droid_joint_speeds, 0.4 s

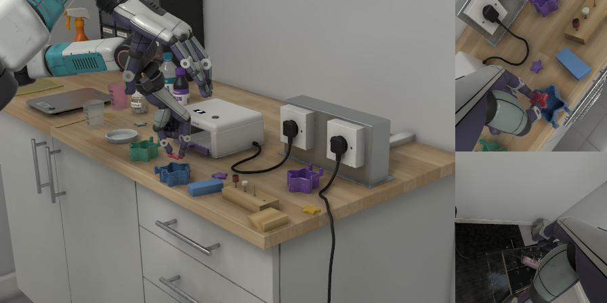R joints 116 24 -77 102 -101 100 -104, 498 1 341, 0 0 -100, 100 0 0, 93, tips 15 -10 122, 21 103 119, 4 105 123, -13 105 119, -28 101 98. L joints -30 78 39 117 68 -84 46, 384 471 73, -25 -13 -96, -85 -45 28, 0, tips 23 -52 116, 21 -83 123, 7 -36 87, -9 -32 81, -18 -32 72. Torso joints 404. Camera 720 -1048 627, -12 93 -34, 99 12 -3

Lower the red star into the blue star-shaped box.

[0.00, 0.00, 0.00, 0.00, 0.00, 0.00, 0.00, 0.00, 0.000, 0.000, 0.000, 0.000, 0.000, 0.000, 0.000, 0.000, 0.000, 0.000, 0.000, 0.000, 0.000, 0.000, 0.000, -0.01, 0.00, -0.02, 0.01, -0.02, 0.02, 0.02, 1.00, 0.000, 0.000, 0.000, 0.000, 0.000, 0.000, 0.000, 0.000, 0.000, 0.000, 0.000, 0.000, 0.000, 0.000, 0.000, 0.000]
